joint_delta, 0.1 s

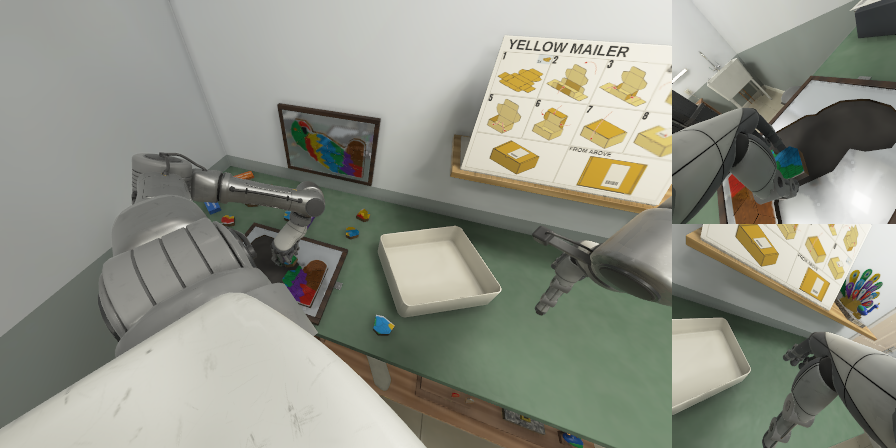R joints 79 41 -64 113 -127 93 -97, 561 -24 305, 0 0 -100, 100 0 0, 104, tips 9 -10 133, 25 112 135, 7 113 135, -11 113 131. L joints -2 77 -27 116 88 -98 -140, 281 522 54, 0 0 -100, 98 18 0, 27, tips 14 -20 134, 16 -79 135, 7 -48 69, -11 -46 62. Torso joints 821. Base. Head 50 47. Camera 106 63 719, 44 52 -73, 77 -64 0

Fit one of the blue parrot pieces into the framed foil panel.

L501500493504493502492485t500492499i501507499m500500500r500500500 B500500500
